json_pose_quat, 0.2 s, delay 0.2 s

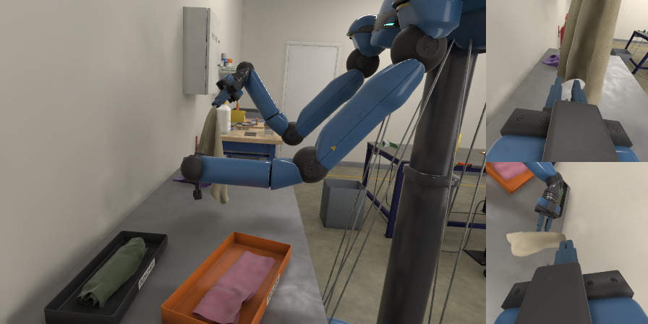R 603 -133 395, 38 72 -57, 58 29 76, 2. L 638 -32 185, 13 -97 -22, -99 -10 -12, 22. Base. Camera 418 998 469, 7 -97 -24, -100 -8 5
{"right": {"position": [0.603, -0.133, 0.395], "rotation": [0.024, 0.374, 0.804, 0.462], "gripper": 0.002}, "left": {"position": [0.638, -0.032, 0.185], "rotation": [0.382, 0.554, -0.551, 0.494], "gripper": 0.022}, "base": [0.000, 0.000, 0.000]}

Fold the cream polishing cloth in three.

{"right": {"position": [0.603, -0.133, 0.396], "rotation": [0.024, 0.374, 0.803, 0.463], "gripper": 0.000}, "left": {"position": [0.640, -0.037, 0.185], "rotation": [0.392, 0.556, -0.543, 0.492]}}
